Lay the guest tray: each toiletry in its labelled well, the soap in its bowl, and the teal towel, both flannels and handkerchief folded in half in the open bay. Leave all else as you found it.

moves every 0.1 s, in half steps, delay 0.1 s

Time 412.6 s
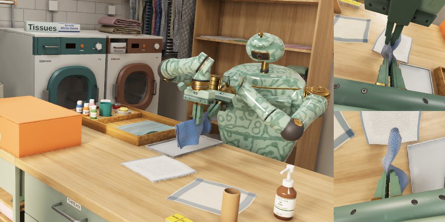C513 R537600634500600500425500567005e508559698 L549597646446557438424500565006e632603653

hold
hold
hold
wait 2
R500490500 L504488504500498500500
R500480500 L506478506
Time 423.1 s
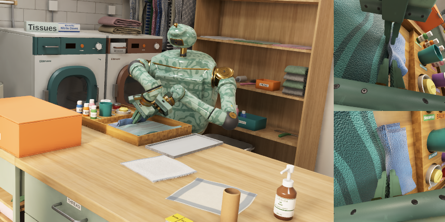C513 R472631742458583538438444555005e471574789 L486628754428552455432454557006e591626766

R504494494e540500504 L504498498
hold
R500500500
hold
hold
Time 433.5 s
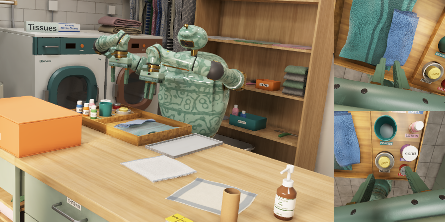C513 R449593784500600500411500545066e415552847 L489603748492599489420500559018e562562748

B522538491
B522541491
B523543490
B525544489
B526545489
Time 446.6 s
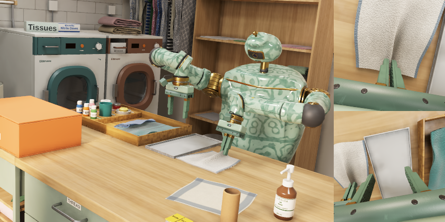C513 R520603670500600500424500565066e497550739 L570635656476594475426500568005e640581627

R506508476 L540500546
R504504480 L532500538
R504502486 L524500526e496496502
R502502492 L514500514
hold
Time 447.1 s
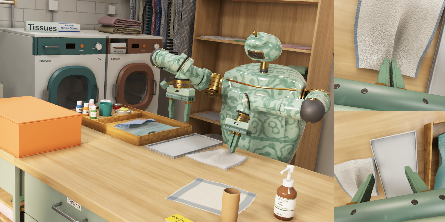C513 R522605665500600500424500565066e498551734 L578635666476594475426500568005e640577627

R500498502500502500500
hold
R502498502500500500500
R504500498
R522502482500500500500
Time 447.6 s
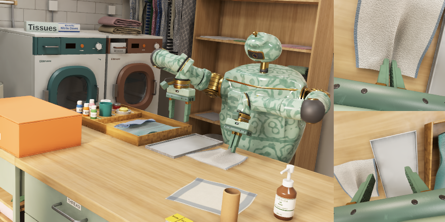C513 R522605664500600500424500565066e499551733 L578635666477594475426500568005e640577627

R544506464500502500500
R562512449500504500500
R572518443500504500500
R572524445
R566528451498504500500 L500498502
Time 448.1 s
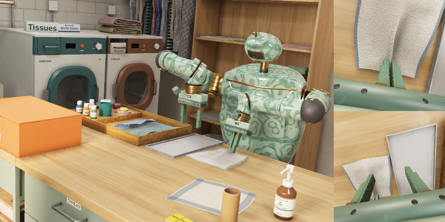C513 R535608653500600501425500567066e505552721 L578635666477594475426500568005e640577627

R556532458
R548536466498504500500
R540542474
R532546478500502500500
R528554482500502500500
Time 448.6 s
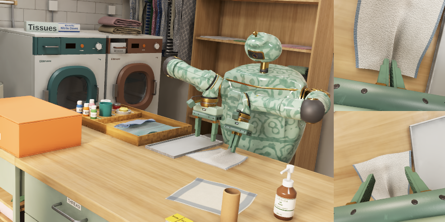C513 R549618644500600500427500569066e513557708 L578635666477594475426500568005e640577627

R524560486
R516552492498502500500
R508538498
R504520500
hold
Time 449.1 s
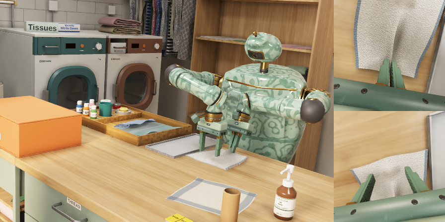C513 R553631641500600500428500570066e516564703 L578635666477594475426500568005e640577627

hold
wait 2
R498508500
R498518500
R496524498
R496522498500498500500
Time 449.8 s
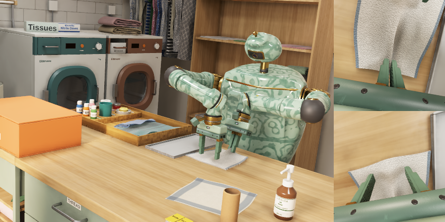C513 R553634641500600500428500570066e516566702 L578635666477594475426500568005e640577627

R498522498
R498520498
R500512500
hold
hold
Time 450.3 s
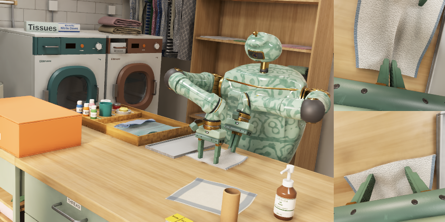C513 R552638640500600500428500569066e516569702 L578635666477594475426500568005e640577627

hold
R500506500502500500497
hold
R500506500500500498497
L500500500
R500506500500500500497
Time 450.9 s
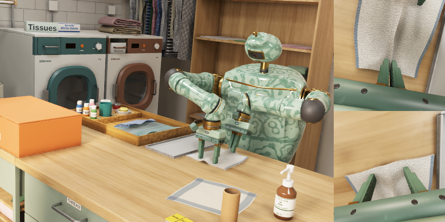C513 R552638640500600500428500569061e516569701 L578635666477594475426500568005e640577627

hold
R500506500500500500497
hold
R500506500500500500497
hold
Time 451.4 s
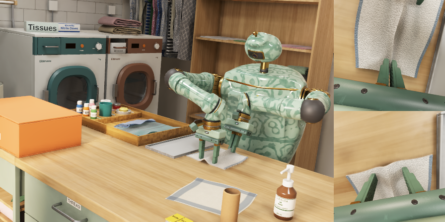C513 R552638640500600501428500569053e516569701 L578635666477594475426500568005e640577627

R500506500500498500497
hold
R500506502500500500497
hold
R500506502500500500497
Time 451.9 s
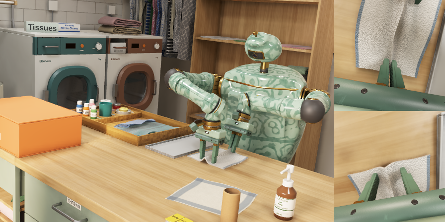C513 R552638640500600500428500569047e516569701 L578635666477594475426500568005e640577627

hold
R500506500500500500497
hold
R500506502500500500497
hold
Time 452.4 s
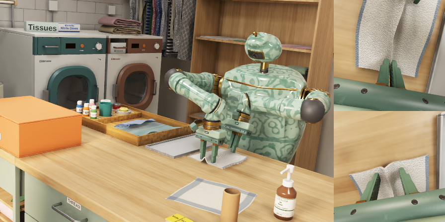C513 R552638640500600500427500569039e516569701 L578635666477594475426500568005e640577627

R500506500500500500497
hold
R502506502500500500497
hold
R500506502500500500497
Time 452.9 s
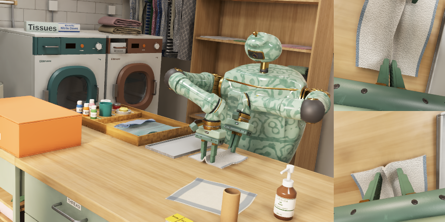C513 R552638640500600500427500569034e516569701 L578635666477594475426500568005e640577627

hold
R500506500500500498497
hold
R500506500500500500497
hold
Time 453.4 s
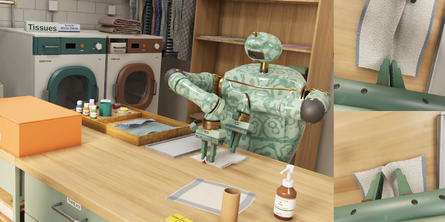C513 R552638640500600500427500569025e516569702 L578635666477594475426500568005e640577627

R502506502500500500497
hold
R500506502502500500497
hold
R502506500500500500497
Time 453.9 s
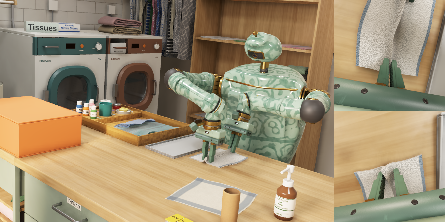C513 R552638640500600500427500569020e516569701 L578635666477594475426500568005e640577627

hold
R500506502500500500497
hold
R500506502500500500497
hold
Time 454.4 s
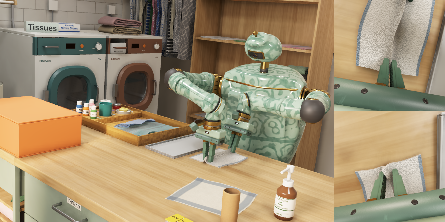C513 R552638640500600500427500569014e516569701 L578635666477594475426500568005e640577627

R500506502500500500497
hold
R500506502502500500497
hold
R500506502500500500497
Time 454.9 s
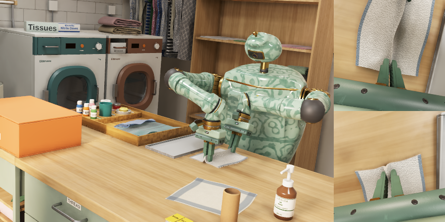C513 R552638640500600500427500569008e516569701 L578635666477594475426500568005e640577627

hold
hold
hold
R500504502502500500497 L500496500
R500498502502500500504 L500490500
R500490500 L500482500
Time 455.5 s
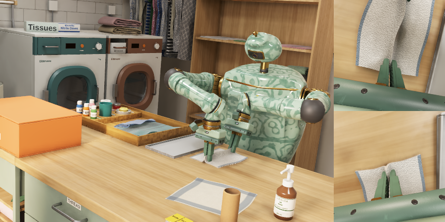C513 R552638640500600500427500569005e516569702 L578635666477594475426500568005e640577627

R500480500 L500476502
R502470502 L502468502
R502464502 L502460502
R502456502 L500454500
R500448500 L500452500
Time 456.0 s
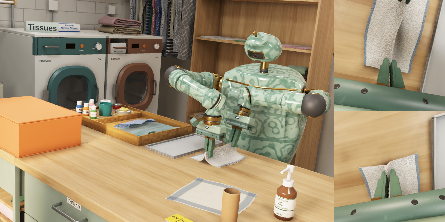C513 R552632640500600500427500569005e516565702 L578628666476594475427499568005e640571628

R500446502 L500452500e506468504
R500448502 L500456502e504474504
R500454502500502500500 L496462504500500500500
R496458504502504498500 L492466506500504498500
R486462512500504500500 L482468514
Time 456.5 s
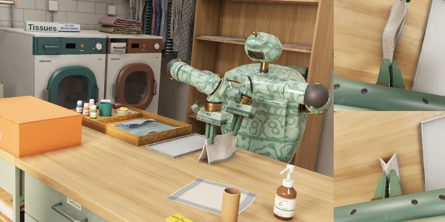C513 R552619640500600500428500569005e517558704 L578616666476594475427499568005e641563629

R474464520500504500500 L472468520500504500500
R462466528500506500500 L462470528498506500500
R452468536 L454470534498506500500
R442472542500506500500 L446474540500506500500e446488536
R434474547500506500500 L440476544500506502500e442494540
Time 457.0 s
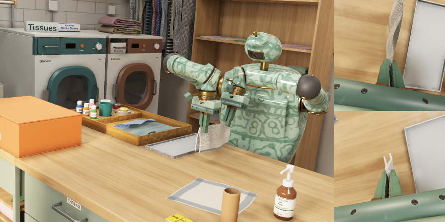C513 R544610645500600500431500572005e512553711 L570608672476594476430501571005e634556635

R426476553502506500500 L432476545500506502500e442494544
R424476555502506500500 L430478547e440494550
R436482547 L442484542500504502500
R452490536 L458490532500504502500
R474492518500502502500 L478492516
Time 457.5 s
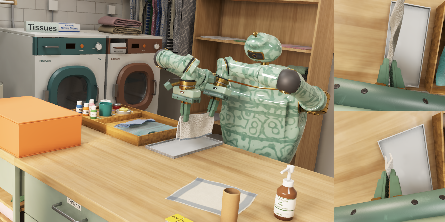C513 R526604659501600500434500575005e502551727 L553602683475594477433500574005e619555647

L494498506
hold
hold
hold
hold
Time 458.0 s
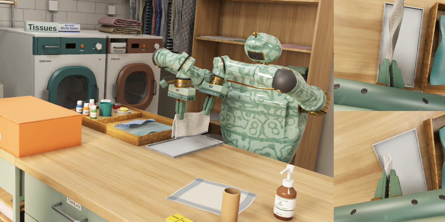C513 R522603661500600501434500576005e501550730 L550602685474594478434499575005e617554649

hold
R502500500
hold
hold
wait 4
B499498500
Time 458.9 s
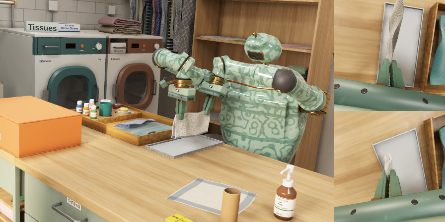C513 R522604661500600501434500576005e501550730 L550602685474594478434500575005e617554649

B498494501
B495488503
B493482504
B491476505
B489472505
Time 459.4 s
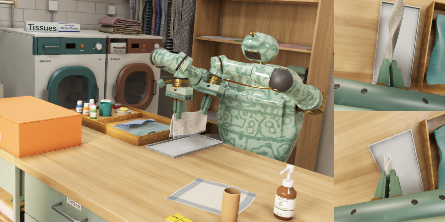C513 R519604664500600501434499575005e498550733 L547602689474594478433499574005e614554653

B487467506
B486463507
B485460508
B484457509
B483454509
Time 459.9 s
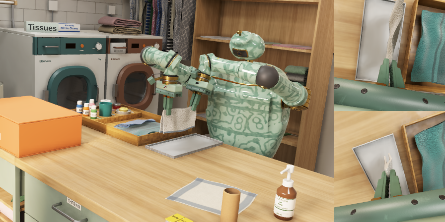C513 R509604677500600501432500573005e486550744 L536602702475594477431499573005e605554667

B482452509
B481451509
B480449510
B481449510
B482451510
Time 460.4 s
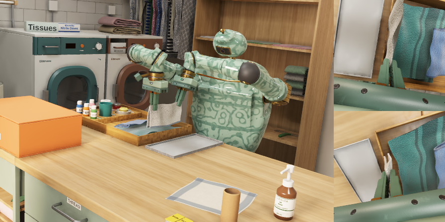C513 R494604695500600501430500571005e469550760 L520602721476594476429500570005e590554687

B482452510
B482454509
B483456508
B485460508
B486463507
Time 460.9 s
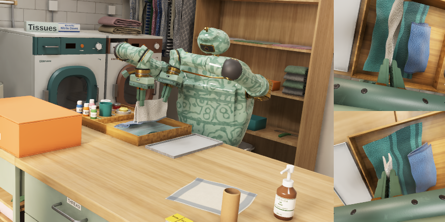C513 R479604710500600500427500569005e452550775 L504602737476594475427500568005e576555706

B487467506
B489472505
B491477505
B494482504
B496488502
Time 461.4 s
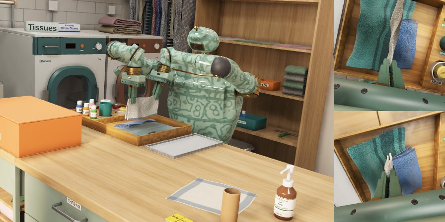C513 R470604720500600500426500567005e441550785 L494602747477594475425500566005e566554719

B498493501
hold
hold
hold
hold
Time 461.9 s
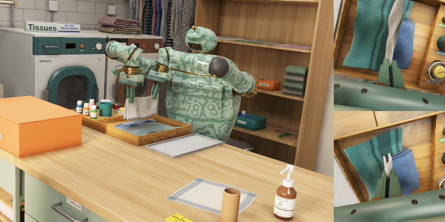C513 R468604721500600501426500567005e438550787 L493602748477594475425499566005e563554721

hold
hold
hold
hold
hold
